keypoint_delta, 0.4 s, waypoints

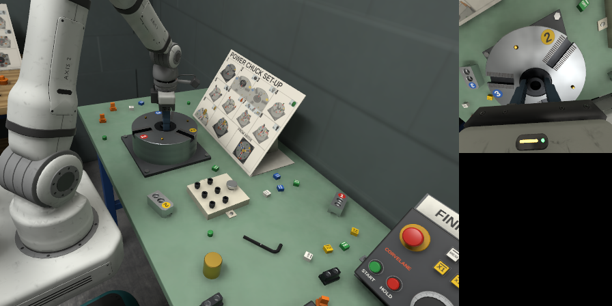R -144 511 855, 0 100 0, 22 0 -97, 35. Base. Camera 1474, 7 58 81, 99 -12 0

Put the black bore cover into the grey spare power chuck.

R500500500498500511503500490 B500500500
